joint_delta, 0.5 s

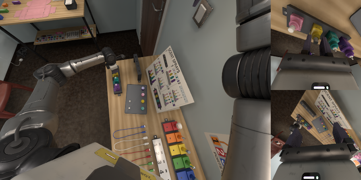R joints 106 -6 -62 41 75 -107 47, 640 44 591, 22 10 -97, 0 -100 -10, 94. L joints 52 52 -67 89 68 -82 -7, 531 353 110, 0 -1 -100, -66 -75 0, 28. Torso joints 387. Base. Head 24 69. Camera 211 22 750, 33 15 -93, 40 -91 0

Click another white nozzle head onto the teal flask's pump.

R500501500502500499501500 L501514511643500439640500 B500500500
